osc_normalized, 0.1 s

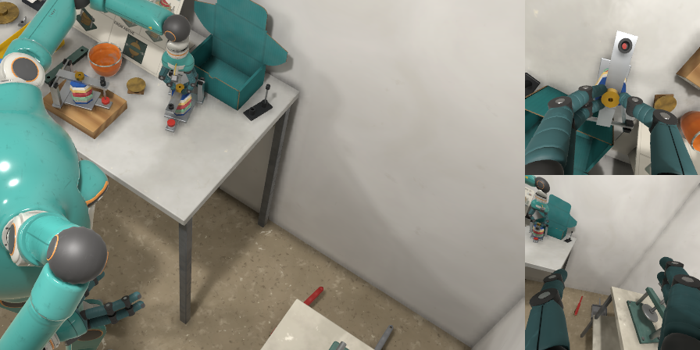R 155 -370 347, 90 42 -9, 40 -76 52, 126, tips 0 -75 146, 12 74 147, -12 74 147. L 453 317 115, 2 1 -100, -91 41 -2, 16, tips 0 16 145, 12 -16 146, -12 -17 146. Base. Camera 143 -971 1629, 25 51 -83, 95 -31 10

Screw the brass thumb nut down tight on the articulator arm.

[0.000, 0.000, 0.000, 0.000, 0.000, 0.000, -1.00, 0.000, 0.000, 0.000, 0.000, 0.000, 0.000, 0.000, 0.000, 0.000, 0.000, 0.000, 0.007, -0.003, -0.006, 0.013, 0.97, 0.000, 0.037, 0.012, 0.000, -0.025, 0.006, 0.000, -0.038, 0.013, 0.000, 0.000, 0.000]
